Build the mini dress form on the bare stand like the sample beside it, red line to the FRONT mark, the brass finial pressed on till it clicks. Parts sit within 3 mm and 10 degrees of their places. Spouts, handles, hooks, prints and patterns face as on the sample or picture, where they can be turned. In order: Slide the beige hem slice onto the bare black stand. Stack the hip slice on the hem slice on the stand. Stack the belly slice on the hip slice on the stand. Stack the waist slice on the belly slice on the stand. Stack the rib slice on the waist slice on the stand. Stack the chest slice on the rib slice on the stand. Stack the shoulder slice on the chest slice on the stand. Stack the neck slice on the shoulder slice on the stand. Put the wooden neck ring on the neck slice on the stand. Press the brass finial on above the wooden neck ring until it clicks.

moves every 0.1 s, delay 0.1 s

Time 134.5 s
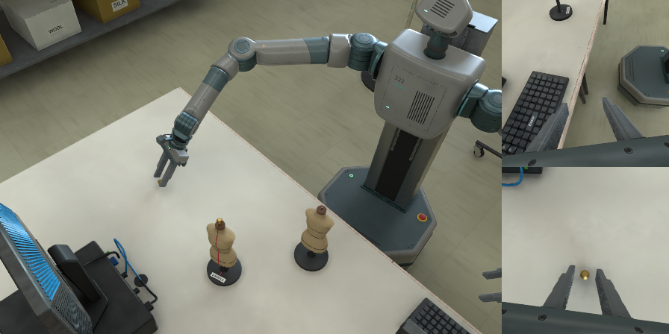C551 R414824499455585472448500585041e492740583 L671800387450583524544500590067e767736429

R499502500
hold
hold
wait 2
R501499500
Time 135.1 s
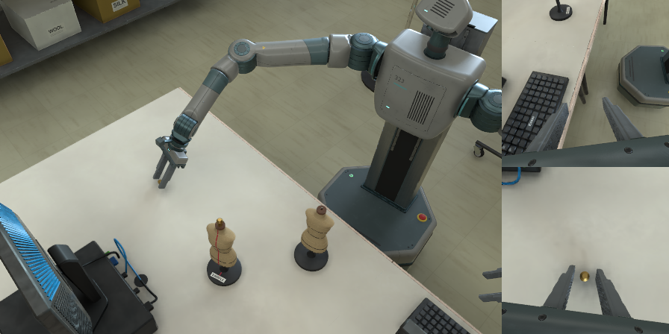C551 R413825498455585472448500585041e493741582 L671800387450583524544500590067e767736429

hold
hold
R501499500500500500460
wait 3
R501492501
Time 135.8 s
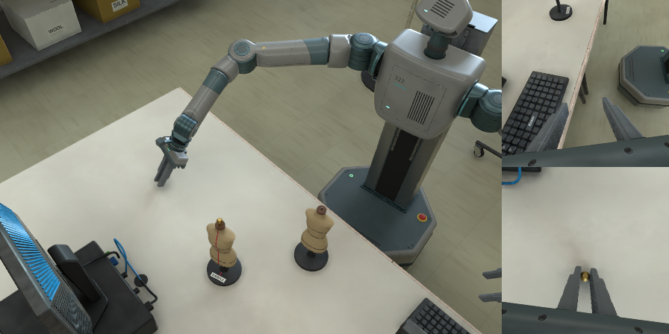C551 R413825498455585472448500585018e493741582 L671800387450583524544500590067e767736429

R501479500
R507465497
R518453491
R532452484e500474506
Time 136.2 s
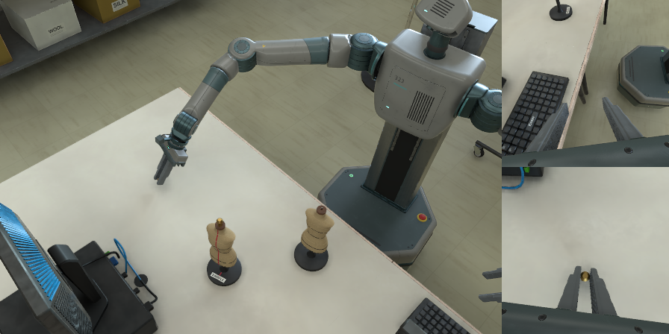C551 R414818498455585472448500585018e492737584 L671800387450583525544500590067e767736429

R545455477e500473502
R554462472
R558466469
R559467469
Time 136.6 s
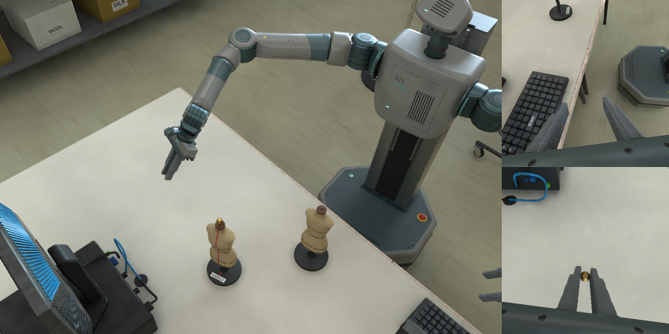C551 R428804490455585472448500585018e493729585 L671800387450583525544500590067e767736429

R560467468
R560467468e502480483
R560468468500498500500
R560468468500494500500
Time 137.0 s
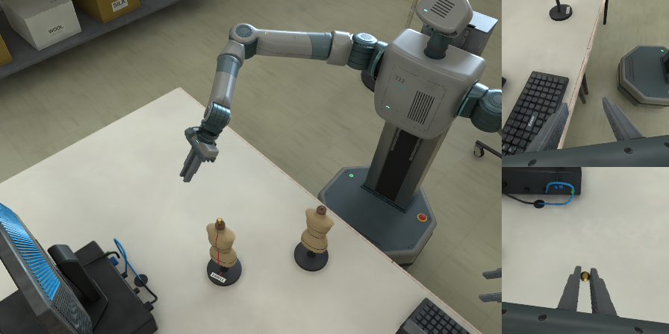C551 R450793479455585472447500585018e493723581 L671800387450583525544500590067e767736429

R561468467500490499500
R561468467500487499500
R561468467500486499500e504481479
R561468467500485500500e505479477
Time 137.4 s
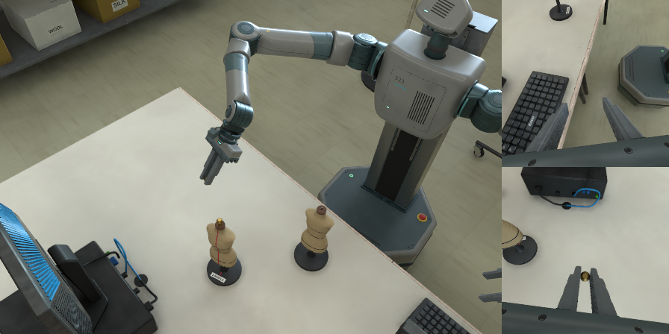C551 R467784469458585468439500579018e494717575 L671800387450583525544500590067e767736429

R561468467500484500500e506479475
R562468467500484500500e507480474
R561468467500484499500e508481472
R562467467500484499500e509481470
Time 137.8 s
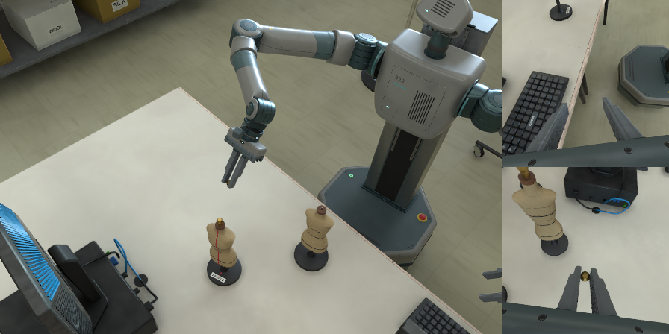C551 R487774458464585461426500568018e496710567 L672800387450583525544500590067e767736429

R561467468500485499500e511480468
R562467468500485500500
R562468468500484500500
R562468468499484500500
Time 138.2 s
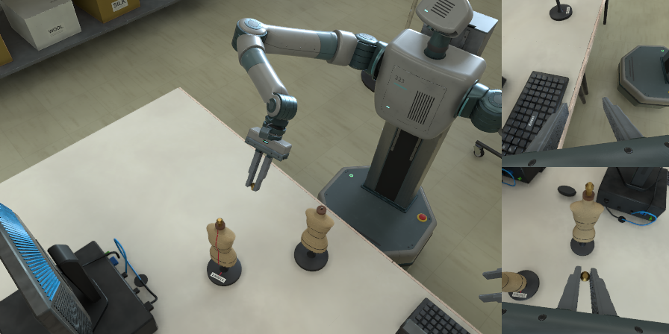C551 R507764448471585456416500554018e500704557 L672800387450583525544500590067e767736429

R561467468499484499500e517481464
R560468468499485499500
R559469469500487499500
R553473473500490500500
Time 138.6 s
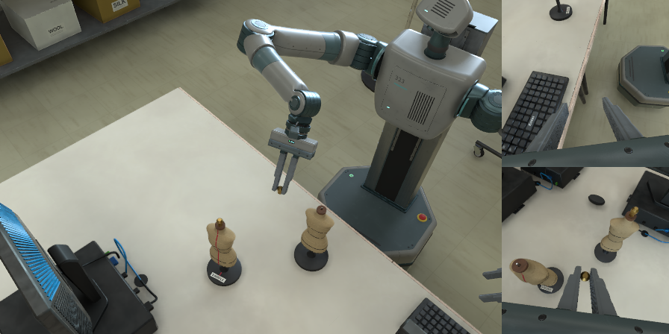C551 R528753436480585451407500538018e506698546 L671800387450583525544500590067e767736429

R542478479500493500500
R528485487
R515490493
hold
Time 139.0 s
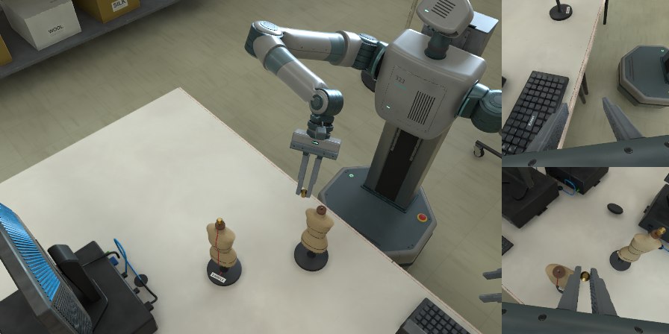C551 R540747430483585450405500532018e510694539 L672800387450583525544500590067e767736429

hold
hold
hold
R500499502
hold
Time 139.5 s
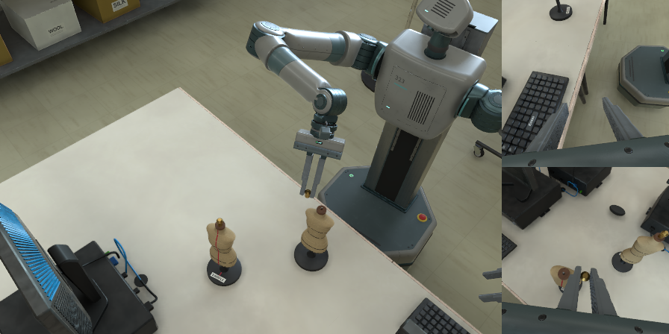C551 R540747430483585450405500532018e511694538 L672800387450583525544500590067e767736429

R499499503
R499499503
hold
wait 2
R509500497
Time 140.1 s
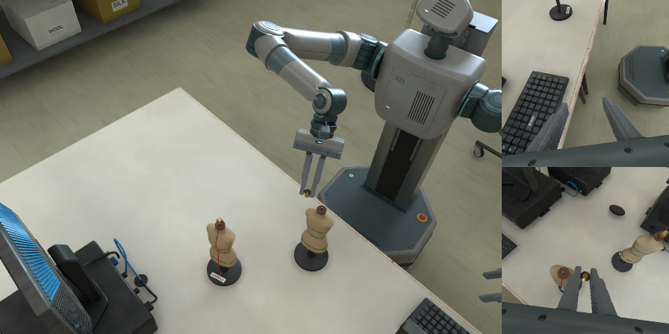C551 R540747430483585450405500532018e511694539 L672800387450583525544500590067e767736429

R518501492
R526502488e514495478
R527503486
R522504489
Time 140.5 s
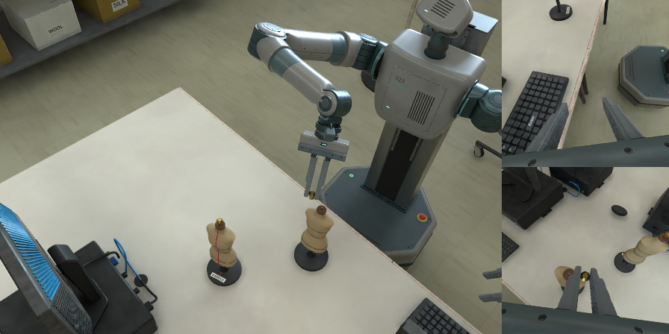C551 R546747427483585450405500532018e514693533 L672800387450583525544500590067e767736429

R516506493499500500500
R509508497
R505510499
R502511500
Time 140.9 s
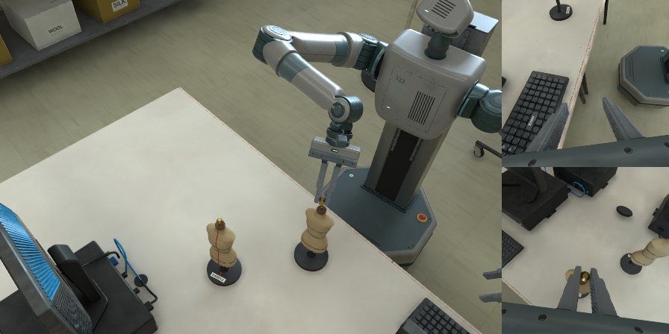C551 R551750424483585450405500532018e516693530 L671800387450583525544500590067e767736429

R501511501
R501511501
R500510501
R500507501
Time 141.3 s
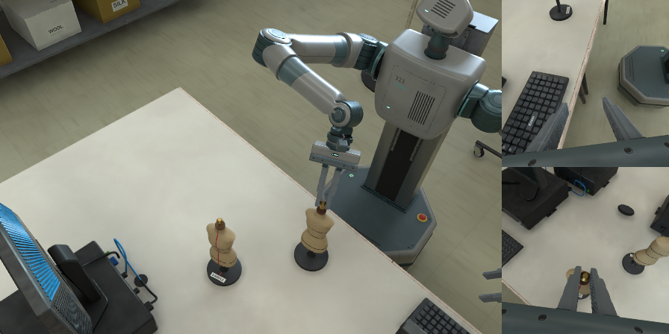C551 R551754424483585450405500532018e515695529 L672800387450583525544500590067e767736429

R500504502
R500501502
hold
hold
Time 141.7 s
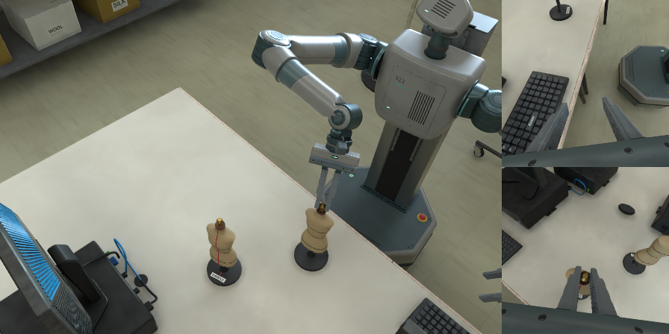C551 R551755424483585450405500532018e515696529 L672800387450583525544500590067e767736429

R500499502
R500498502
hold
hold
R500498502500500500521
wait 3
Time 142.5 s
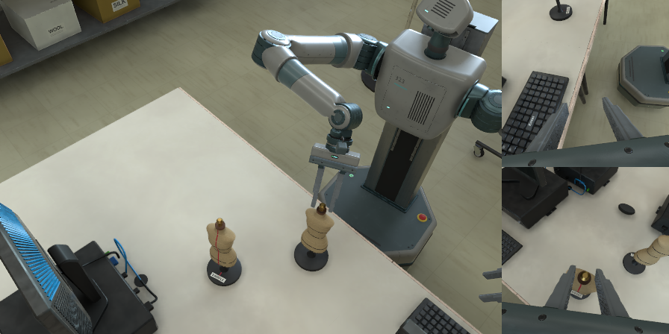C551 R551755424483585450405500532039e515696529 L672800387450583525544500590067e767736429

R500492502
R501480503
R503468511
R507460523
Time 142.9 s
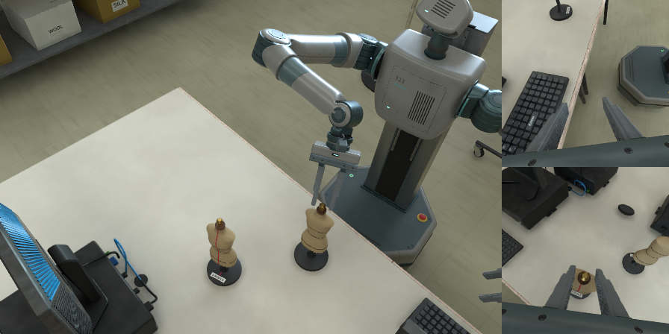C551 R551749425483585450405500532039e516693530 L671800387450583525544500590067e767736429

R511462538e499475524
R515470549e496476531
R515480551
R514488545
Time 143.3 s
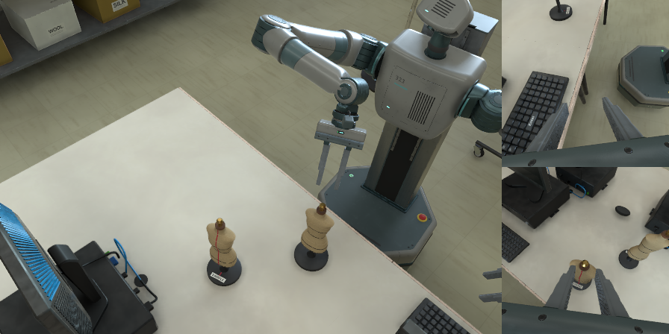C551 R556739440483584449405500532039e514686539 L672800387449583525544500590067e767736429

R509494532
R505497518
hold
R501499504
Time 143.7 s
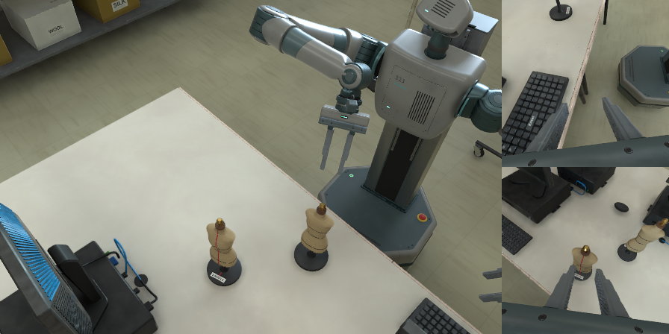C551 R558738445483585449405500532039e513684544 L672800387450583525544500590067e767736429

hold
hold
hold
hold
